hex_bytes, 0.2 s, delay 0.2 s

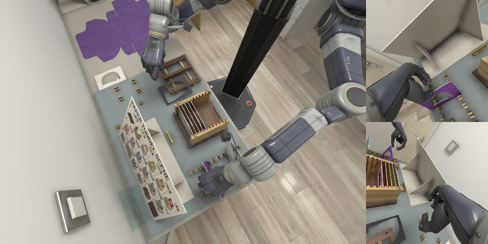R -107 586 409, -7 98 -17, -27 -18 -95, 22, tips 16 21 106, 17 73 107, 6 43 74, -10 40 66, -21 39 60. L 89 652 15, 7 100 5, 89 -8 44, 17, tips 15 -31 124, 23 -63 125, 6 -63 125, -10 -40 66, -22 -39 59. Base. Camera 813, -1 94 33, 100 1 0

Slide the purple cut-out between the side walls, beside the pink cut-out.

800800800800800800C3A8008008008008008008008008008008008008008008007F97FF80A800800800D30800800800800800800800800800800800800800800800800800800
